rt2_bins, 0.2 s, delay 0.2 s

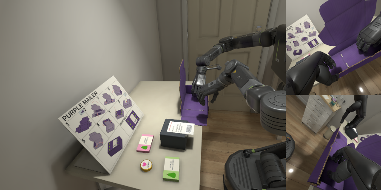R 453 -48 846, 12 0 -99, 2 100 0, 35, tips 15 22 124, 21 72 125, 4 72 125, -12 73 121, -27 74 109. L 403 144 918, 1 -17 -99, -100 -3 0, 25, tips 15 -27 125, 21 -67 125, 4 -67 125, -12 -68 122, -28 -70 109. Base. Camera 409 942 1382, 37 -81 -45, -93 -34 -14

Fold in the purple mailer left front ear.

0 128 127 128 128 128 128 160 128 128 128 128 128 128 128 128 128 128 128 128 128 128 128 128 128 128 128 128 128 189 128 128 128 128 128 128 128 128 128 128 128 128 128 128 128 128 128 128
